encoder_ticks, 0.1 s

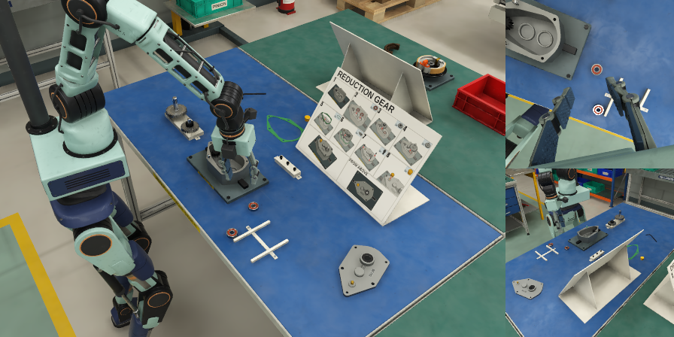R joints 72 25 33 118 -5 38 96, 370 -265 150, 15 10 -98, 71 -70 4, 60. Torso joints 425. Base. Camera -28 -1157 1057, 32 67 -67, 90 -45 -1
2871,2335,2419,3390,1994,2479,3135,60,425,0,0,2048

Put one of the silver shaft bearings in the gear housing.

2724,2432,2344,3345,1840,2451,3207,60,426,0,0,2048
